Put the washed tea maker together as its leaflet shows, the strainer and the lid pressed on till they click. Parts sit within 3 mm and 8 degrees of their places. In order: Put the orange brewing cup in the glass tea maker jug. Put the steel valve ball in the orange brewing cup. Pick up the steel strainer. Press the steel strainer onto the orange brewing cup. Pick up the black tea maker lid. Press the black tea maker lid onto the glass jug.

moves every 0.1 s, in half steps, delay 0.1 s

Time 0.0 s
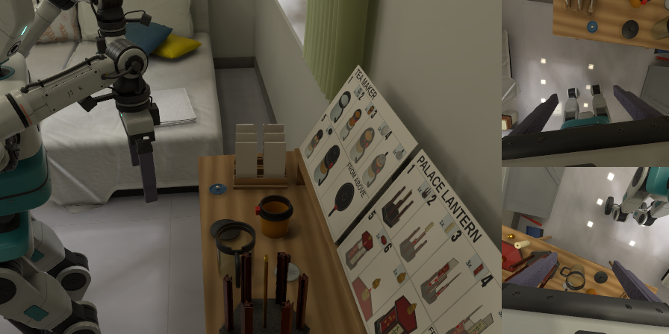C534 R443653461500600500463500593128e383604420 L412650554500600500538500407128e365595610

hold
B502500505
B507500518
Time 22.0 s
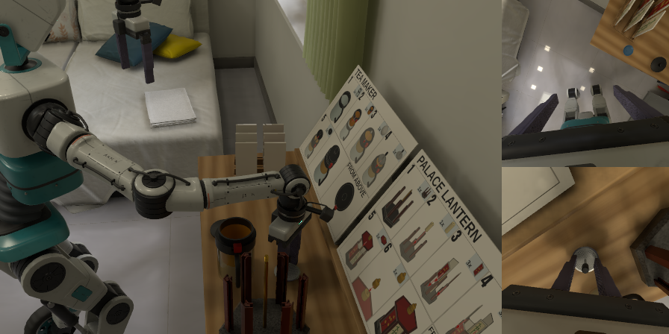C534 R522730473500600500446500416040e449659457 L415650591500600500566500425128e351595629

hold
R500500500500500500460
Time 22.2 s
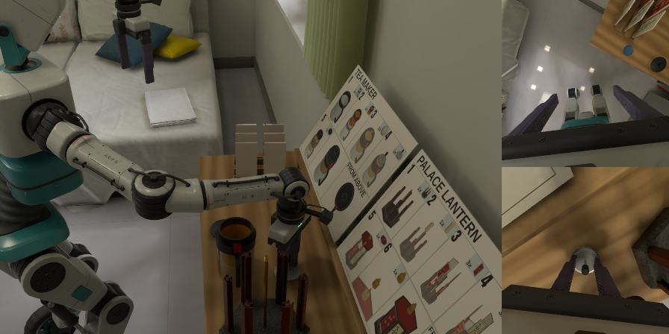C534 R522730473500600500446500416040e449659457 L415650591500600500566500425128e351595629

hold
hold
hold
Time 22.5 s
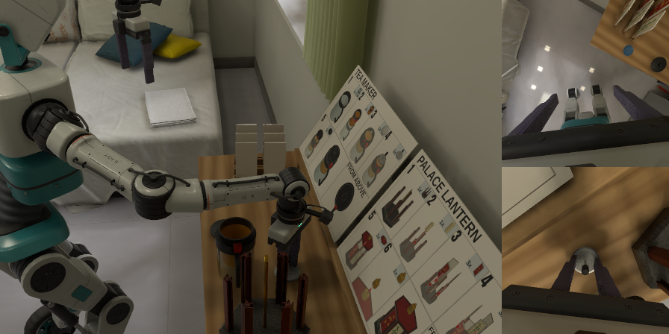C534 R522730473500600500446500416039e449659457 L415650591500600500566500425128e351595629

hold
hold
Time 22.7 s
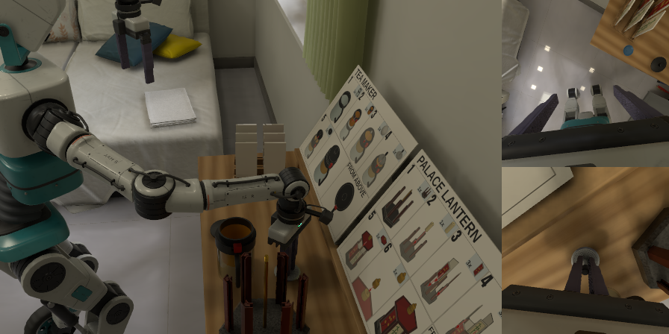C534 R522730473500600500446500416013e449659457 L415650591500600500566500425128e351595629

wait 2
R500480500
R500458500
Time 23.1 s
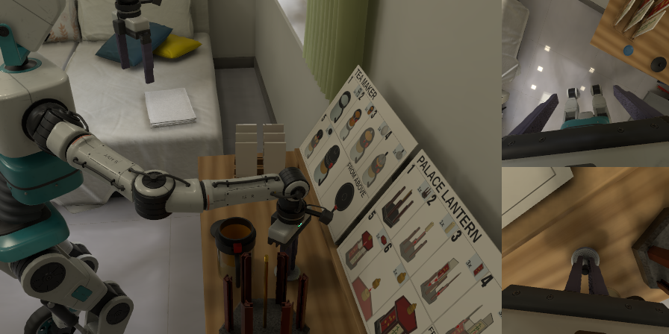C534 R522730473500600500446500416013e449659457 L415650591500600500566500425128e351595629

R502436499
R500420500
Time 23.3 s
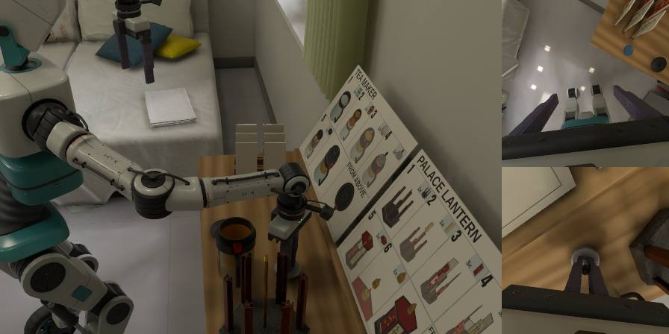C534 R522726473500600500446500416013e449657457 L415650591500600500566500425128e351595629

R498410501
R496408501
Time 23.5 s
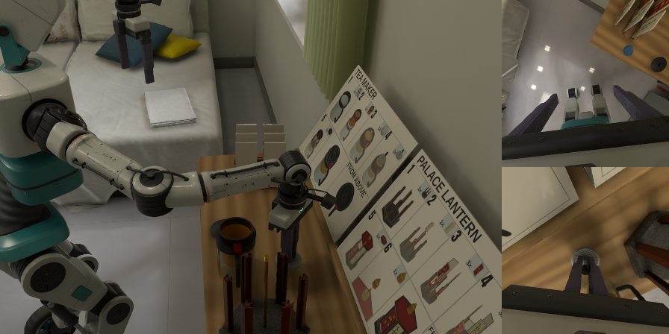C534 R522717473500600501446501416013e449656457 L415650591500600500566500425128e351595629

R492408502
R486410502
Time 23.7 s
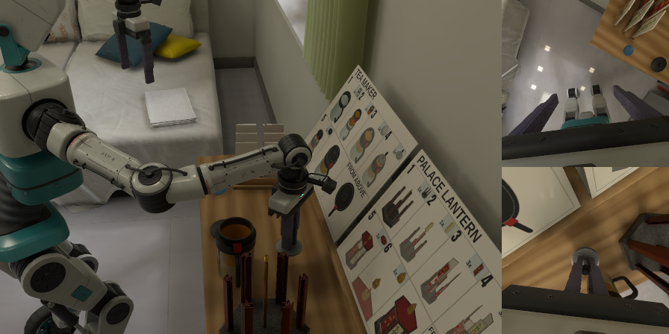C534 R522706473500600501446501416013e450654457 L415650591500600500566500425128e351595629

R473418501
R461430502
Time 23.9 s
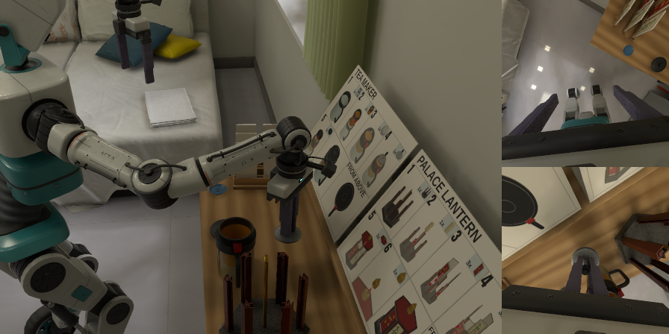C534 R520694473500600501446501416013e450651458 L415650591500600500566500425128e351595629

R447456503
R437482506
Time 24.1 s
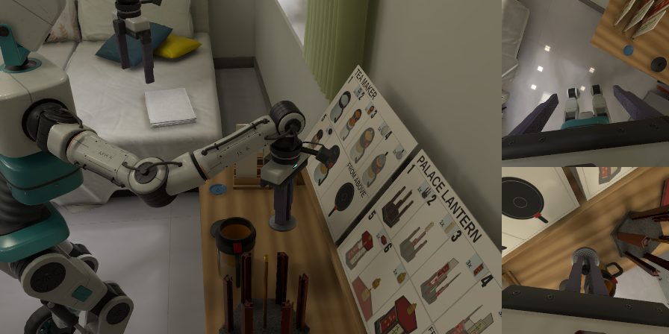C534 R515687474501600500446501416013e447649453 L415650591500600500566500425128e351595629

R441498505
R454502506
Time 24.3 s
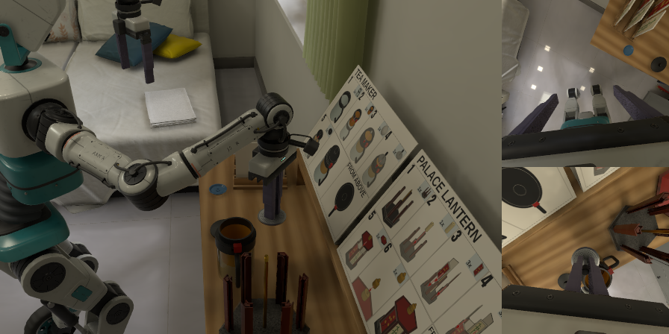C534 R509685474501600500446500416013e444648450 L415650591500600500566500425128e351595629

R474502505
hold
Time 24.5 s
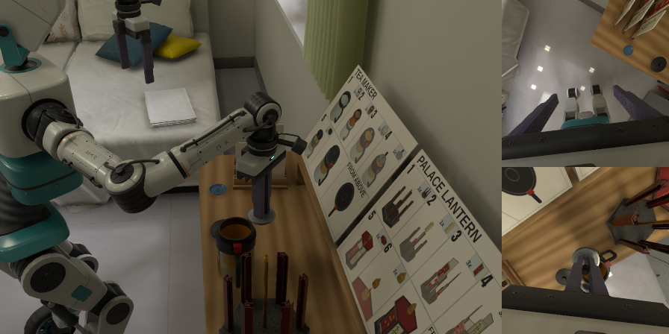C534 R504685474501600500446500416013e440645446 L414650591500600500566500425128e351595629

hold
hold
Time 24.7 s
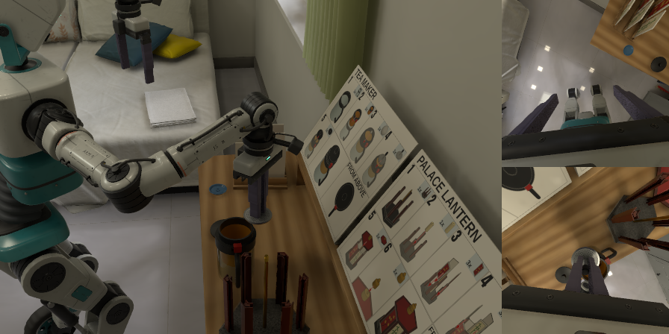C534 R503686475500600500446500416013e439644445 L415650591500600500566500425128e351595629

R477506498
R451516496
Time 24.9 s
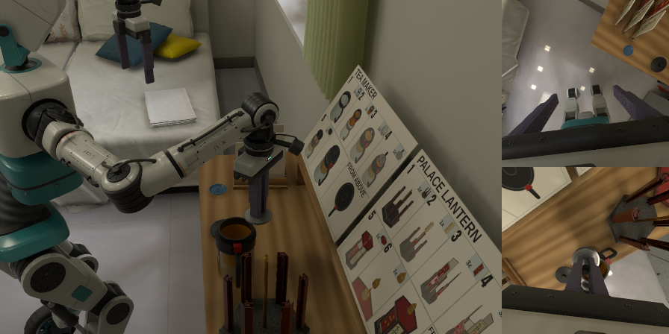C534 R503686475500600501446500416013e437643443 L415650591500600500566500425128e351595629

R442524492e444468459
R447532493e446470467
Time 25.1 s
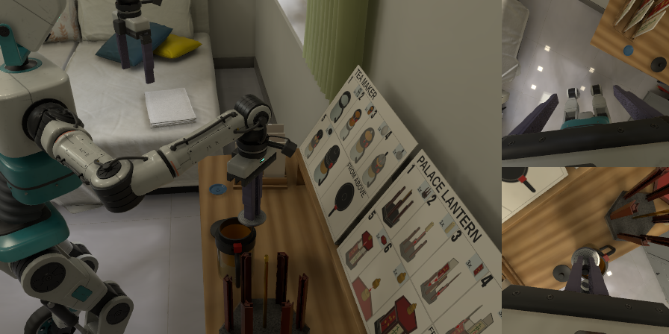C534 R498687474500600500446500416013e434640441 L415650591500600500566500425128e351595629

R467544498e463482479
R485554500e485496491
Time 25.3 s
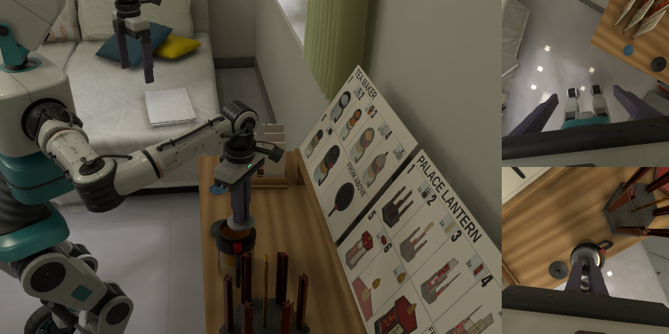C534 R492691474501600500446500416013e427637437 L414650591500600500566500425128e351595629

R500556500e495498497
R500556500
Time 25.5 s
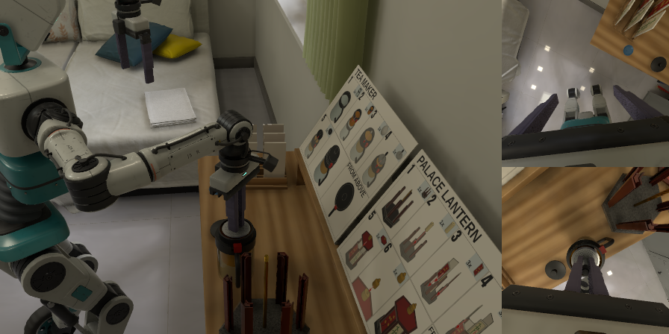C534 R490697474500600500446500416013e426637436 L414650591500600500566500425128e351595629

R500552500
R500546500
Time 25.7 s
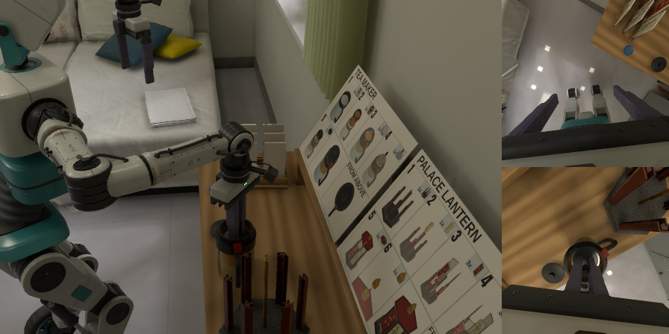C534 R490705474499600500446500416013e425636436 L415650591500600500566500425128e351595629

R500536500
R500526500
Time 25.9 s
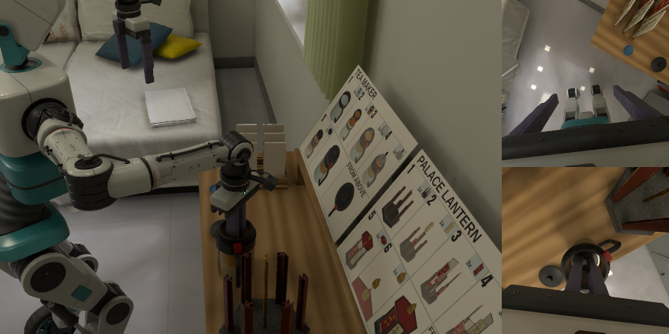C534 R490709474500600500446500416013e426636436 L415650591500600500566500425128e351595629

R500514500
hold
